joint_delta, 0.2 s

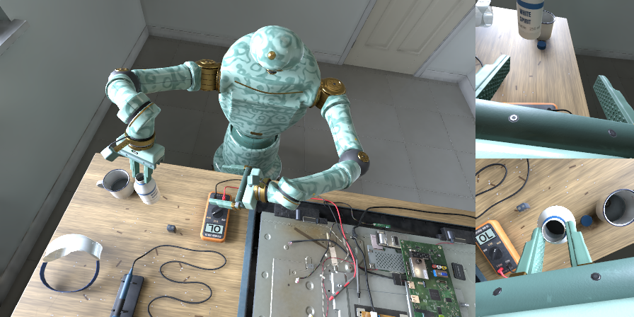R joints 134 50 -83 89 -142 133 3, 618 -333 245, 32 -12 -94, -27 -96 3, 28. L joints 110 17 -76 77 151 -61 144, 589 -113 205, -15 -91 -38, -99 16 -1, 108. Torso joints 129. Camera 894 -74 878, -51 0 -86, -13 99 8

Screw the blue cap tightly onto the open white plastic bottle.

R507477501538510514554495 L500500500501500500500500
